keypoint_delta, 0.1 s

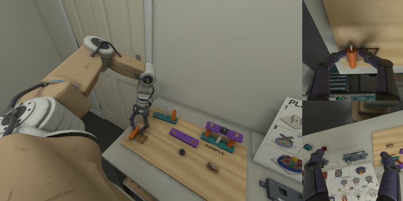R 388 240 -50, 0 100 0, -67 0 75, 126, tips 0 -74 146, 0 74 147. L -72 518 402, -18 94 -29, 85 0 -53, 29, tips 0 23 146, 0 -22 147. Base. Head 48 39. Camera 548, 0 63 78, 100 0 0

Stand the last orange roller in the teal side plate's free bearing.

R500500500 L500500500495500503506500496t500495500i500505500 B500500500
